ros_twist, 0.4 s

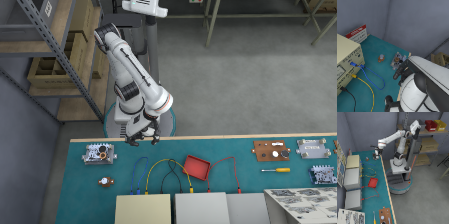R 429 130 215, 24 23 -94, 2 -97 -24, 37, tips 21 26 165, 22 107 167, 9 62 105, -14 57 94, -31 56 84. Base. Camera 731 223 1164, -44 1 -90, 1 100 1

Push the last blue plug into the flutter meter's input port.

twist: {linear: {x: -0.010, y: 0.004, z: -0.001}, angular: {x: 0.00, y: 0.00, z: 0.00}}
gripper: {position: 0.037}
thumb: {thumb_x: 0.000, thumb_y: 0.000, thumb_z: 0.000}
index: {index_x: 0.000, index_y: 0.000, index_z: 0.000}
middle: {middle_x: 0.000, middle_y: 0.000, middle_z: 0.000}
ring: {ring_x: 0.000, ring_y: 0.000, ring_z: 0.000}
little: {little_x: 0.000, little_y: 0.000, little_z: 0.000}
cmd_vel: {linear: {x: 0.000, y: 0.000}, angular: {z: 0.000}}
